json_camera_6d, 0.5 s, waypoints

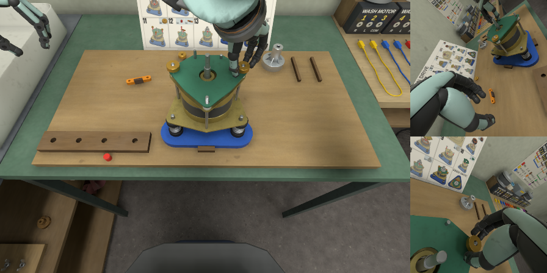R 71 -133 368, 0 49 87, 72 -60 34, 27, tips 10 19 104, 20 58 105, 6 58 105. L -298 -156 332, 0 48 87, -83 49 -27, 29, tips 13 -18 104, 20 -59 105, 5 -60 105. Base. Head 0 46. Camera 1239, 0 -49 -87
{"right": {"position": [0.071, -0.133, 0.368], "rotation": [-0.689, -0.632, 0.354, 0.725, -0.599, 0.340], "gripper": 0.027, "thumb": [0.010, 0.019, 0.104], "index": [0.020, 0.058, 0.105], "middle": [0.006, 0.058, 0.105]}, "left": {"position": [-0.298, -0.156, 0.332], "rotation": [0.564, 0.722, -0.401, -0.825, 0.494, -0.273], "gripper": 0.029, "thumb": [0.013, -0.018, 0.104], "index": [0.020, -0.059, 0.105], "middle": [0.005, -0.060, 0.105]}, "base": [0.000, 0.000, 0.000], "head": [0.000, 0.799]}

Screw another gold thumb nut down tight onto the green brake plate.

{"right": {"position": [0.072, -0.133, 0.368], "rotation": [-0.945, 0.282, -0.167, -0.328, -0.822, 0.467], "gripper": 0.027, "thumb": [0.010, 0.019, 0.104], "index": [0.020, 0.058, 0.105], "middle": [0.006, 0.058, 0.105]}, "left": {"position": [-0.298, -0.157, 0.333], "rotation": [0.571, 0.718, -0.398, -0.821, 0.495, -0.285], "gripper": 0.028, "thumb": [0.013, -0.018, 0.104], "index": [0.020, -0.060, 0.105], "middle": [0.005, -0.059, 0.105]}, "base": [0.000, 0.000, 0.001], "head": [0.000, 0.799]}
